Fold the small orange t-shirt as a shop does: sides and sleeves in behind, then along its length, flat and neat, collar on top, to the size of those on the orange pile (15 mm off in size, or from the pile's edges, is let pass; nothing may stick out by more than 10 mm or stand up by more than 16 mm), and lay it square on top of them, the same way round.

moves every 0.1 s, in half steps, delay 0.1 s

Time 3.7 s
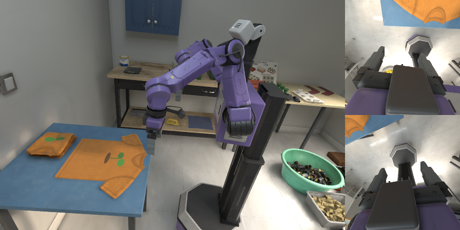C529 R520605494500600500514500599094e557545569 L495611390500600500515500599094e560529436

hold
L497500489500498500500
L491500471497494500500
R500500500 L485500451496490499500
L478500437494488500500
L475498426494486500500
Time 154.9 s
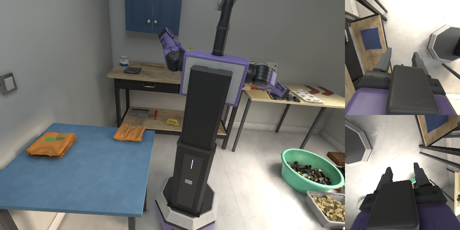C529 R624639605500596527529474592059e683595531 L577639619540591514471526408058e490537600

B515500530
R499500501 L499500501 B517501535
B520501541
B522501545
R499500501 B525501550
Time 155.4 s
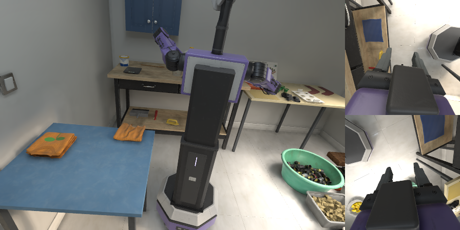C529 R611639622497596527516474595059e680595557 L562639630537591519484526405058e480537598

R497502503 L499502501 B527501555
B530502560
L497500500 B531502565
B533502568
B535502571
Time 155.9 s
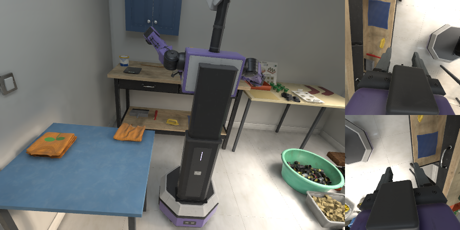C529 R586640645491596525495474596059e667595597 L536639642532591527506526404058e463537592

B537503575
B539503579
R497500500 L497502500 B540503580
B541503582
L499500499500498500500 B541504585
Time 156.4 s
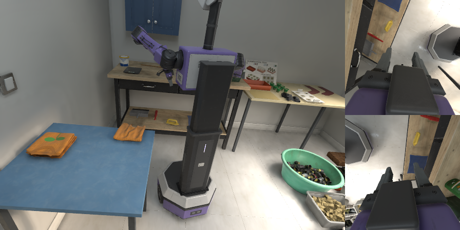C529 R546640666484596522467474591059e637595643 L499639649523591535533526409058e443537580

B542504586
B543504586
L499500499 B543504586
B543504587
B543504587
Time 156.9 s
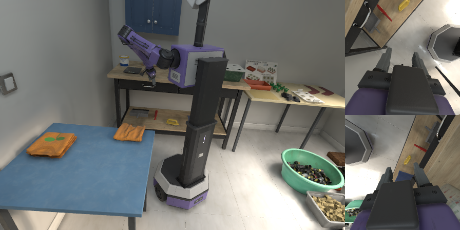C529 R497640674478596515440474575059e591595682 L458639643511591540561526425058e427537560

B543504586
B542504585
B541504583
B540504582
B539504579
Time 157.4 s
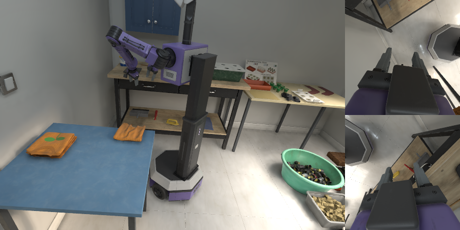C529 R448640667474596507419474553059e536595704 L422639625497591542581526448058e418537537

B538504576
B537503573
B535503569
B533503566
B531503562
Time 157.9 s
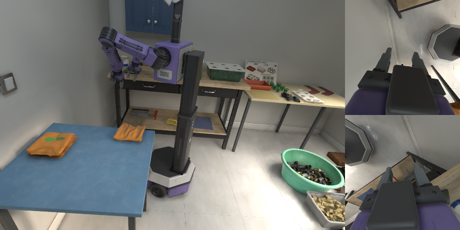C529 R410640648473596500408474529059e484595707 L396639601486591539593526472058e417537515

B529503556
B526502550
R501498501 L501500501 B524502545
B522502540
B519502536
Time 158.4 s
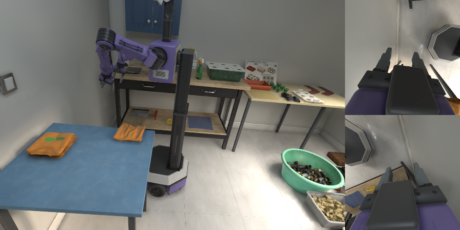C529 R388640630474596495404474511059e453595703 L383639581479591536596526490058e419537502

B516502530
L501498501500502500500 B513501525
B511501520
R503500503 B508501515
B505501511
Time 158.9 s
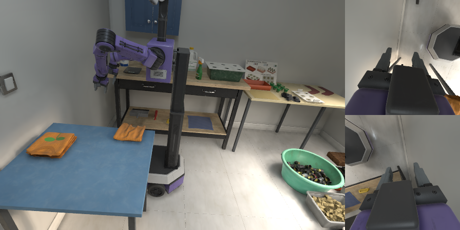C529 R377640618474596492403474501059e430595696 L377639569476591534597526499058e421537492

B503501505
B507501503
R501498501 B520501502
L497502500 B536501499
B548500492
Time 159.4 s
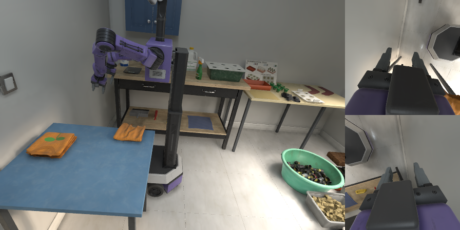C529 R370639615473596492404473498059e419595695 L371638566474591533596527502058e416537490

B554500490
B555499490
B549499490
B537499491
B520499494
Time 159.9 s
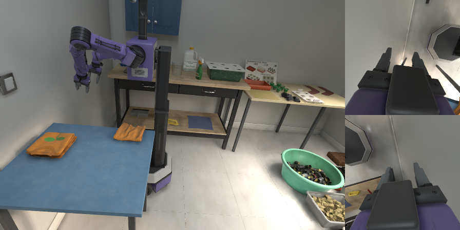C529 R343640616475596492403475499059e398595695 L344640566475591533597526501058e393537490

hold
hold
hold
hold
hold
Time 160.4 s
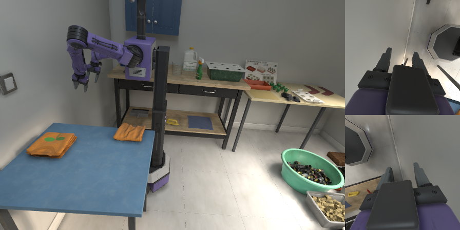C529 R342639617474596492404474500059e394595696 L342639568475591534596526500058e386537491

hold
hold
hold
hold
hold
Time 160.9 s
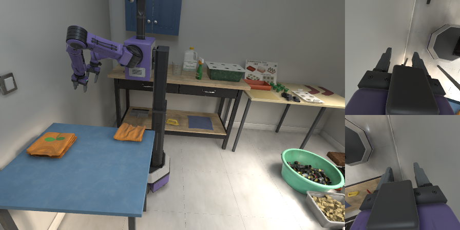C529 R341639617474596492403474500059e394595695 L342639567475591534597526500058e387537491

hold
B500500500
B500500503
B500500509
B500500517
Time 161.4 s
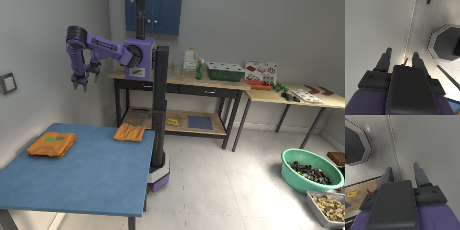C529 R341640616474596492403474499059e393595695 L342639566475591533597526501058e388537490

B500500525
R500500497 L500500497 B500500531
B500500537
B500500543
L501500499 B500500550
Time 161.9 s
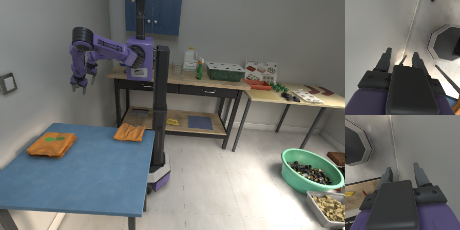C529 R339640601475596489404474487059e381595686 L345639552471591530596526513058e400537482

R500500497 B500500555
B500500560
B500500565
B500500570
B500500574
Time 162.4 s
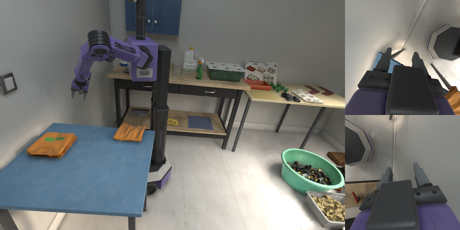C529 R339640573479596484410474466059e361595665 L357639527465591523590526534058e426537471

B500500578
L501500499 B500500581
B500500583
B500500584
B500500586
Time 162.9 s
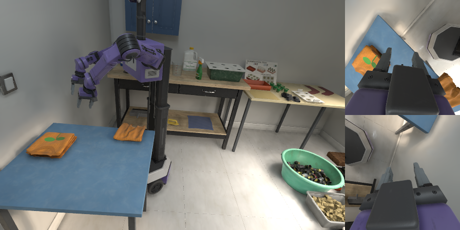C529 R349640538484596478423474441059e344595633 L380639499460591512577526559058e462537466

L501498501 B500500588
B500500588
R503498500 B500500587
B500500586
B500500586
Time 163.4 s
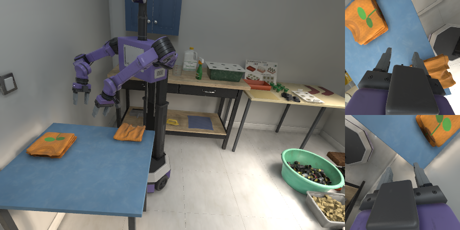C529 R372640506492596474446474420059e336595593 L413639478458591499554526580058e501537473

B500500584
B500500581
B500500577
R499500501 B500500573
B500500569
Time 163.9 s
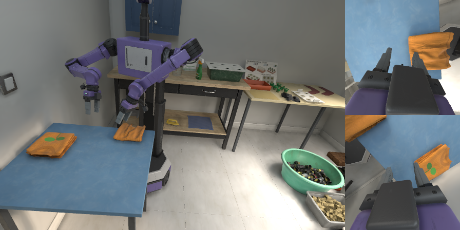C529 R400640484500596473471474408059e340595557 L447639469460591487529526592058e533537490

B500500565
B500500561
B500500555
B500500549
R497500500 L497500500 B500500543
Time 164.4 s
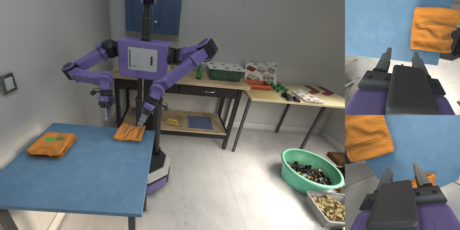C529 R422640474505596474490474404059e348595536 L471639469464591479510526596058e550537505

B500500537
B500500530
B500500523
B500500516
R497500500 L497500500 B500500509
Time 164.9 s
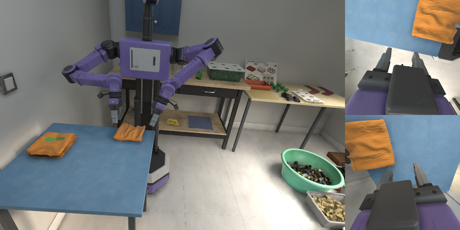C529 R436640470508596474502474403059e357595521 L486639471467591475498526597058e561537518

B497500503
B486500500
B470500500
B456500500
B449500500
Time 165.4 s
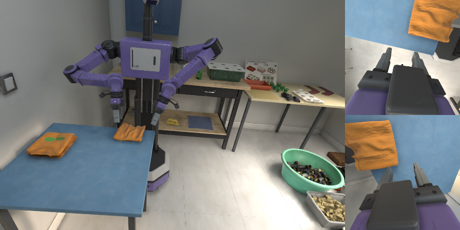C529 R436640479508596475502475403059e356594532 L486640481467591475498525597058e561537529

B451500500
B460500500
B476500500
hold
hold
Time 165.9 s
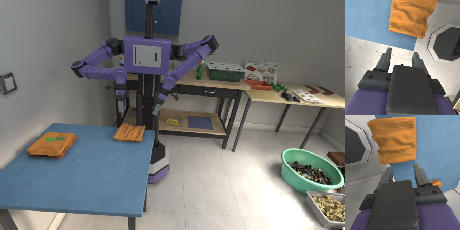C529 R435639499508596474502473404059e356594549 L485639501467591474498527596058e560537546

hold
hold
hold
hold
hold
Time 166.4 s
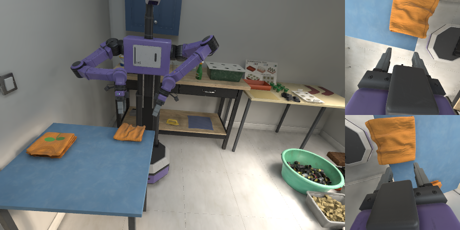C529 R435639498508596474502474404059e356594549 L485639499467591475498526596058e560537546

hold
hold
hold
R500498503
hold
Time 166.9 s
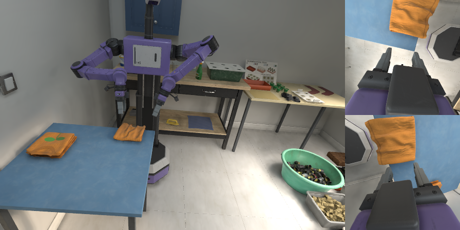C529 R436640498508596474502474403059e356594549 L485639499467591475498526597058e560537546

R499502501497500500525 L499502501499500499526
R499504507494500500500 L495504506494500500500
R498506514492500500500 L492506512490500499500
R498506520489500501500 L487508518487500499500
R497508521485502502500 L486508522484500499500
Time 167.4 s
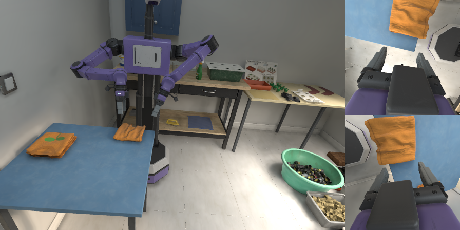C529 R435640499508595470502470405084e355595550 L484640501467590470498531595084e559536545

R495510523480502501500 L481510524482502500500
R497512524480502501500 L481512524482502500500
R499514528477500501500 L480516525479500500500
R497516530476500503500e487518526 L480516528476500500500
R496518531475502501500e489522530 L479518529473500500500
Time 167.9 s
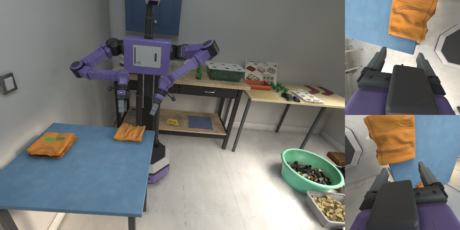C529 R435643505506589455502455411084e351597555 L480643506467584458499544590084e563545544

R495518533473502503500 L479518529472500499500
R495520533473504503500 L479520529472500499500
R496522531470504503500 L477522528472500499500
R496524531470504503500 L479524529470500500500
R496526531469504502500 L477526531469502499500
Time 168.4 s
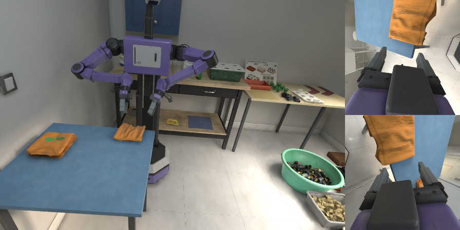C529 R434648512503578437501437422084e350602561 L476648513468574441499562578084e563560542

R496526531468504503500 L480528531467502500500
R496528531468504503500 L480530531469500499500e451560474
R500530533468504503500e514522505 L483532531469500499500e416528453
R497534533468506503500e529494459 L483532531466500499500e395520449
R496536531466508502500e545480430 L484534529464500498500e398536461
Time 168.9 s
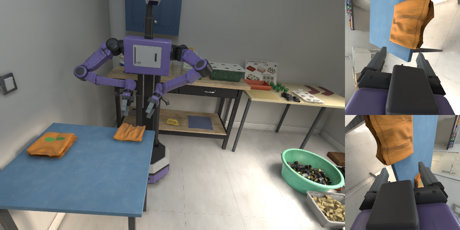C529 R434654519499562422501422438084e351606565 L472654519467559426499578563084e555571538

R493536529465508503500e556486432 L484536529466500499500e414562476
R494538527466508505500e559508456 L487538529466500499500e430576491
R497538527468508503500e556526477 L487538529466500499500e441582506
R498538526469508502500e552538496 L487538526467500497500e450582514
R498536523470506500500e548542506 L487536520470500497500e457576518
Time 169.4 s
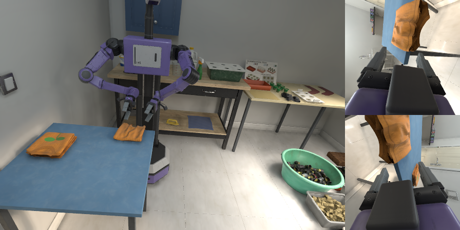C529 R433663525492538408500407462084e364608553 L469663526467536412499593538084e534587534

R498536517472506501500e542542513 L492536515472500499500e464568522
R501534511475506501500e539538516 L493534510473500500500e466558523
R503532506475506501500e538534518 L496532507474500498500e464550522
R503532503477504501500e535530518 L497530503477500498500e466542520
R501530501479504500500e532528515 L499528501480500498500e470538519
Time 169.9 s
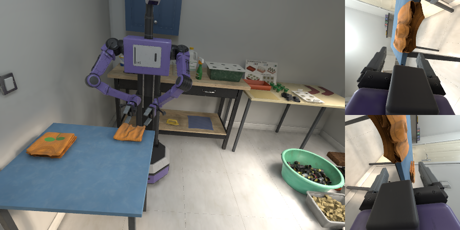C529 R433670528487518402500402482084e373616556 L467670528467517407500598518084e526600539

R500528500482504500500e529524516 L499526499482500500500e474534520
R501524499484502499500 L499524499484500499500e477532520
R501522499486502501500 L500522497484500499500e478528518
R503520497487502499500 L499520499487500499500e480524517
R501518499489502498500 L499518499487500499500e481520515
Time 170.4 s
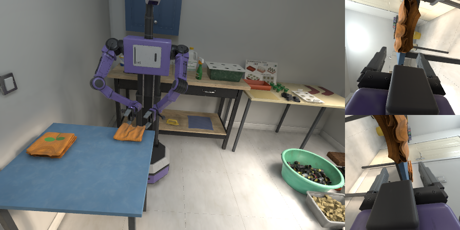C529 R433676527485505401500400495084e379621560 L467676528467505406500600505084e521607543

R501514499490502499500 L500516497490500499500e482516514
R501512499 L500512497493500499500e483512509
R501506499497500500500
L500502500
hold
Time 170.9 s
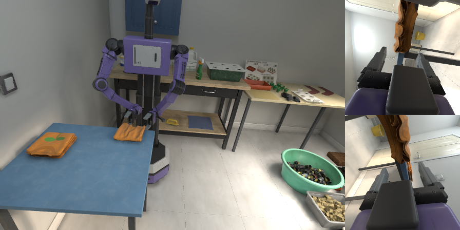C529 R433678527484500401500400500084e381623561 L467678527467500406500600500084e518609545

hold
R498500496 L501500496
R499500489e509494487 L501500490e488494495
R501500484e513490482 L501500484e483488492
R502500480e516490479 L499500480e480486490
R500500476e514490478 L500500476e481486491
